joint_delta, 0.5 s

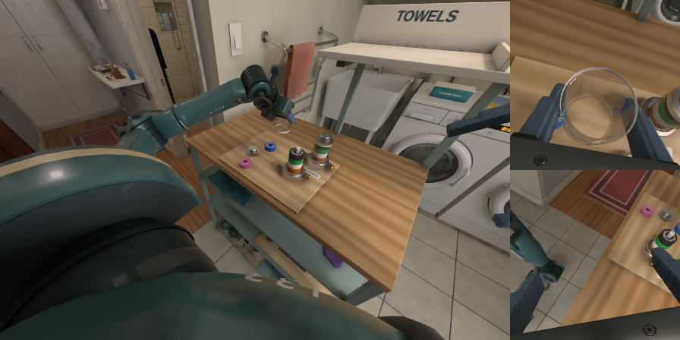R joints 78 34 -44 102 -58 90 -59, 380 -44 306, -26 74 -62, 77 55 34, 110. L joints 59 65 -44 107 -126 71 37, 575 356 173, 74 2 -68, 3 -100 0, 57. Torso joints 354. Base. Camera 91 56 438, 55 49 -68, 67 -74 0

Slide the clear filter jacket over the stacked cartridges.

L528477510617531573534497
